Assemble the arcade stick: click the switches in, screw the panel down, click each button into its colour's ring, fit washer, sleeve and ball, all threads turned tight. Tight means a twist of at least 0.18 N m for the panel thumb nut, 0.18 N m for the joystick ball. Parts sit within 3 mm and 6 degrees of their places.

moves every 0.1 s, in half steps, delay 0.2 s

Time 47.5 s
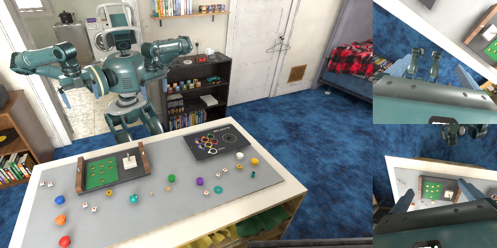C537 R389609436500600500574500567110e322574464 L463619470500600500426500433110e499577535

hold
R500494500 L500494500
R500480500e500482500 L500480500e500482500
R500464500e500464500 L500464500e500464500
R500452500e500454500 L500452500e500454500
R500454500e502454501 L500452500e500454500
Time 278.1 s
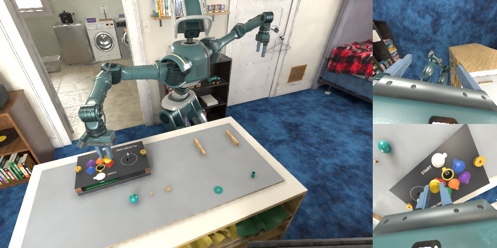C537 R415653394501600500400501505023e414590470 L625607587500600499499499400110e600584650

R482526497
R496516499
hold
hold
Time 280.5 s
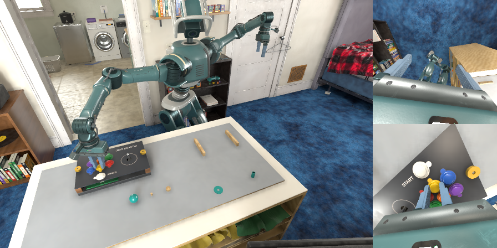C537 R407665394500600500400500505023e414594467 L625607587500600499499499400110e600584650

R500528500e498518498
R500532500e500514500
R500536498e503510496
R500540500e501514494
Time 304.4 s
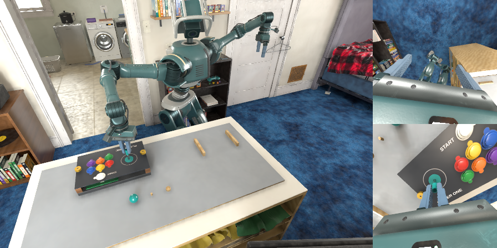C537 R435655406500600500400500505012e411589476 L625607587500600500499500400110e600584650

R500510500
R500512500
R500512500
R500510500
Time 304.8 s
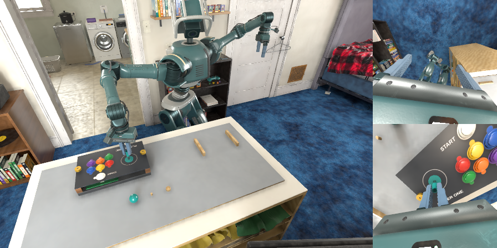C537 R435658406500600500400500505012e411589476 L625607587500600500499500400110e600584650

R500510500
R500510500
R500512500
R500512500
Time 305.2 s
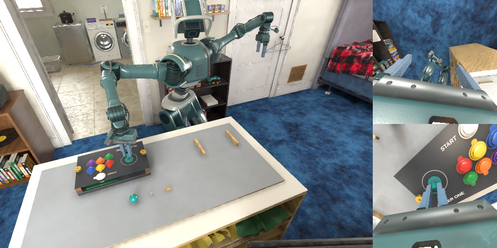C537 R435660406500600500400500505012e411590476 L625607587500600500499500400110e600584650

R500510500
R500510500
R500510500
R500500500
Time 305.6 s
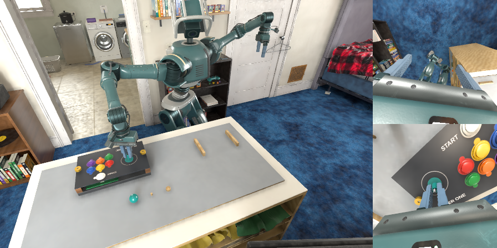C537 R435662406500600500400500505012e411590475 L625607587500600500499500400110e600584650

hold
hold
hold
hold
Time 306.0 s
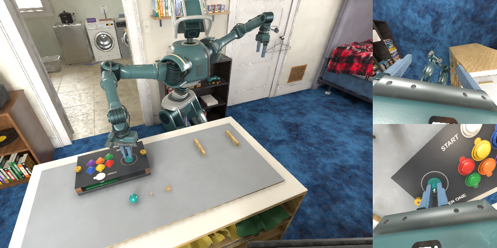C537 R435663406500600500400500505012e411590475 L625607587500600500499500400110e600584650

hold
R500500500500500500510
hold
hold
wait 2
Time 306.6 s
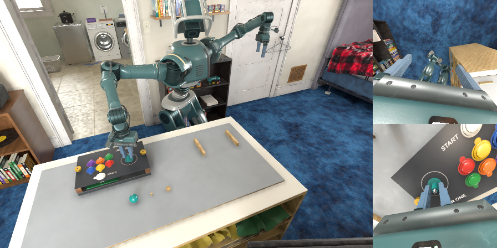C537 R435663406500600500400500505022e411590475 L625607587500600500499500400110e600584650

R500490500
R500476498
R504456489
R509444473500498500522
R519464438500478500500
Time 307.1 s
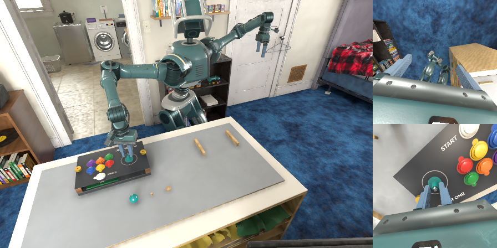C537 R435659406500600500400500505022e411589476 L625607587500600500499500400110e600584650

R528498401500452500500
R535526382500430500500
R536540380500418502500
R532544390498412502500
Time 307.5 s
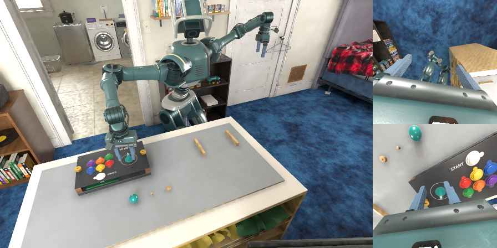C537 R439653394500600500401500489044e417590465 L625607587500600499499499400110e600584650

R528542399498410502500
R523536417498416502500
R518532434498426502500
R509528459498452502500
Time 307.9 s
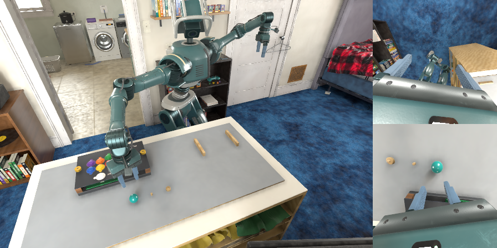C537 R446663369500600501430501428044e433598444 L625607587500600499499499400110e600584650

R502524480
R499516494
R498506498
hold
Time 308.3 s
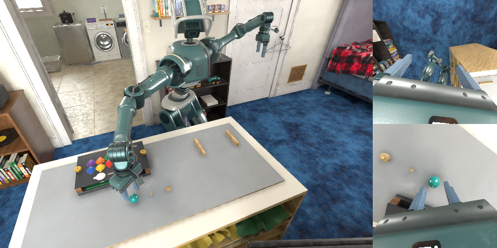C537 R448668361500600500453500412044e446604436 L625607587500600500499500400110e600584650

hold
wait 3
R502510502
R503520505
R503532505
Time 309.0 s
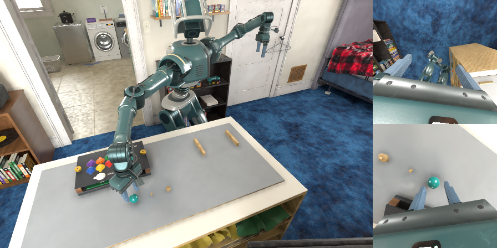C537 R448669361500600500453500412044e446604436 L625607587500600500499500400110e600584650

R499536504
R500532502
R500520500
hold
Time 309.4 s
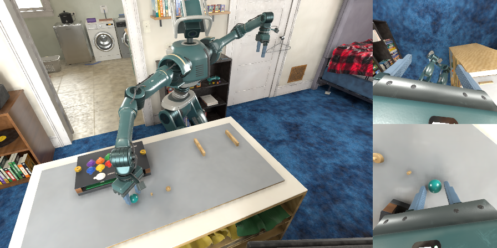C537 R449675362500600500453500412044e446605436 L625607587500600500499500400110e600584650

R500502500
hold
R500500500500500500460
R500500500500500500460
R500500500500500500461
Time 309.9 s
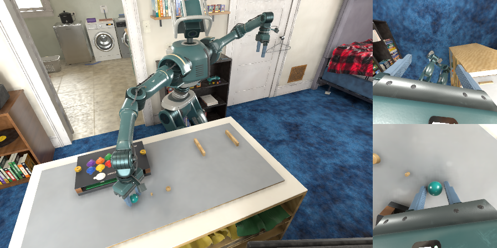C537 R449677362500600500453500412044e447606436 L625607587500600500499500400110e600584650

hold
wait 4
R500492500
R500482502
R497466508
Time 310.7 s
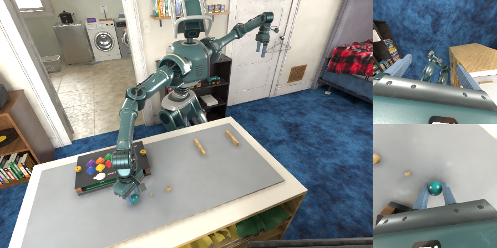C537 R449677362500600500453500412033e447606436 L625607587500600500499500400110e600584650

R495456515500496500500
R489448537500474500500
R484446556500448498500e426468552
R477444571500428498500e419472565
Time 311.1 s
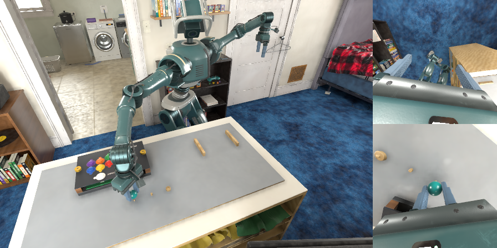C537 R448671364500600500454500411033e443603438 L625607587500600500499500400110e600584650

R476446579502418500500
R475450585502408502500
R474454587502404500500
R475462585502402500500
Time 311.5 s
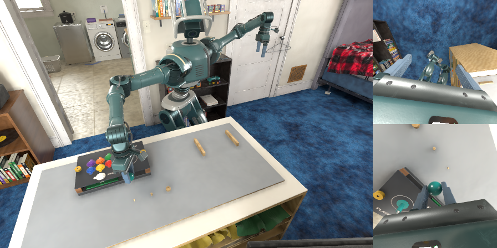C537 R444659377500600499498499400033e427596450 L625607587500600500499500400110e600584650

R475470581502402500500e454488575
R479480571502404500500e461500568
R482492564502410500500
R485504548502420500500
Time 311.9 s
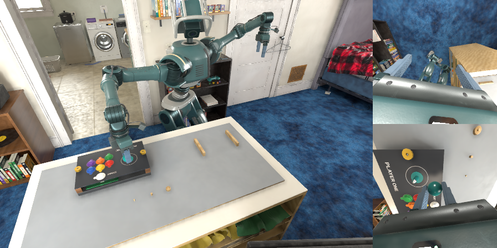C537 R439651394500600499563500422033e416591466 L625607587500600500499500400110e600584650

R490510535500434500500
R495512519500460500500
R497514508
hold
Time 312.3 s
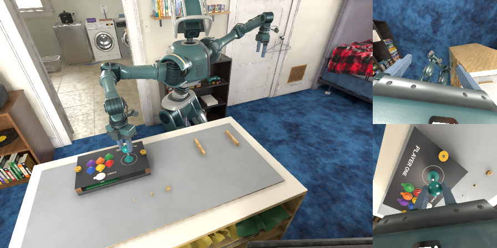C537 R435651405500600500595500470033e411591476 L625607587500600500499500400110e600584650

hold
R500500500
hold
hold
hold
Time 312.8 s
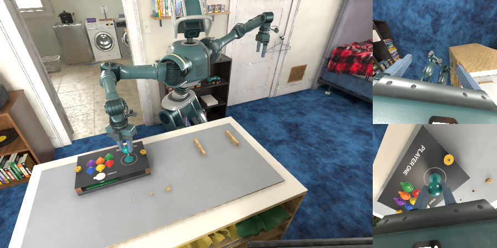C537 R435653406500600500597500476033e410591477 L625607587500600500499500400110e600584650

hold
R500502500
R500506500
R500510500
R500512500
R500512500
R500512500
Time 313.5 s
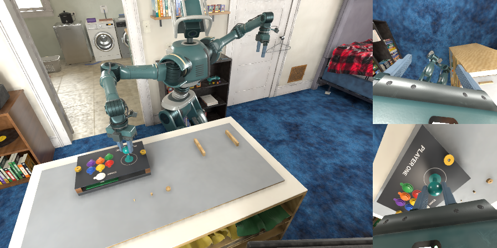C537 R435654406500600500597500476033e410592477 L625607587500600500499500400110e600584650

R500512500
R500510500
R500500500
hold
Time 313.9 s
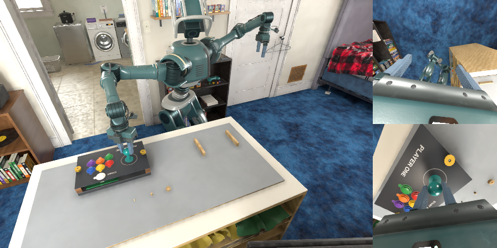C537 R435656406500600500597500476033e410592477 L625607587500600499499499400110e600584650

hold
hold
hold
hold
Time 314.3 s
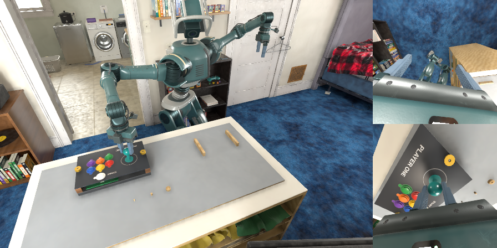C537 R435656406500600500597500476033e410592477 L625607587500600500499500400110e600584650

R500500500500546500500
R500500500500592498500
R500500500502614498500e502492498
R500500500502616498500
R500500500500616498500e502492498
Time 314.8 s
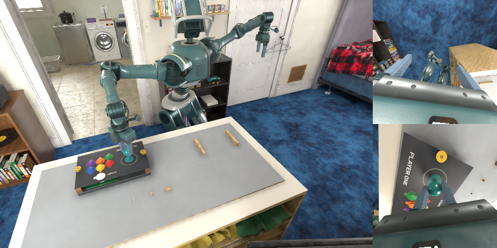C537 R435656406500600500579500438033e411590477 L625607587500600500499500400110e600584650

R500500500500616498500
R500500500500616498500e502490498
R500500500500616498500
R500500500500616500500e502490500
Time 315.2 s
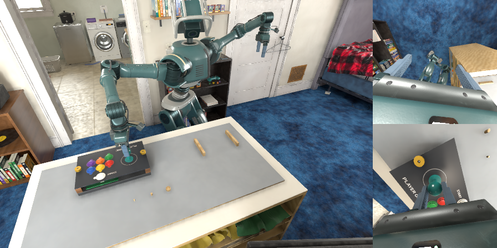C537 R435656406500600500507500400033e411588476 L625607587500600500499500400110e600584650

R500500500500616500500
R500500500502616498500
R500500502502616498500e504486499
R500500502502616498500
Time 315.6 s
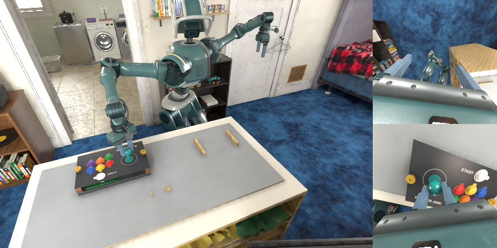C537 R435656406500600500439500421033e412586476 L625607587500600500499500400110e600584650

R500500502502616498500e504486499
R500500500502616498500
R500500500503616496500e507484495
R500500500501616496500
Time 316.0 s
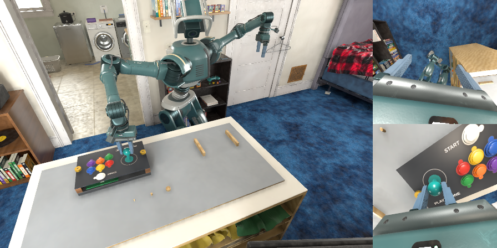C537 R435656406499600500400499493033e413582476 L625607587500600500499500400110e600584650

R500500500500616498500e506484501
R500500500500616498500
R500500500500616498500e506484499
R500498500498616498500
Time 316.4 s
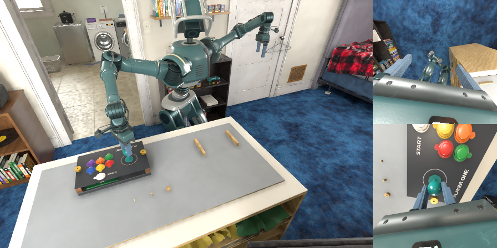C537 R435656406500600501435499576033e415578475 L625607587500600500499500400110e600584650

R500498500498616500500
R500498500500614500500e513476496
R500498500500606500500
R500498500500568500500
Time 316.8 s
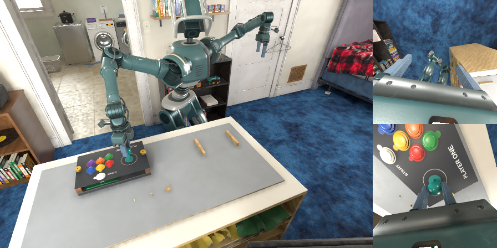C537 R435656406500600501513499599033e417573474 L625607587500600500499500400110e600584650

hold
hold
hold
R500498500498500500510
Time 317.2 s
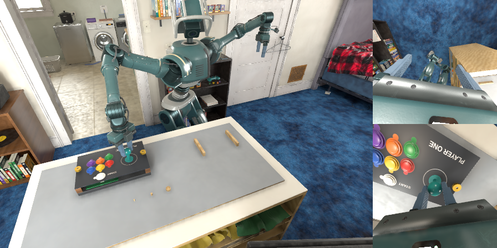C537 R435656406500600500551500586033e419570473 L625607587500600500499500400110e600584650

hold
R500500500500500500500
hold
R500502500500476500500e494510501
R500500500500432500500
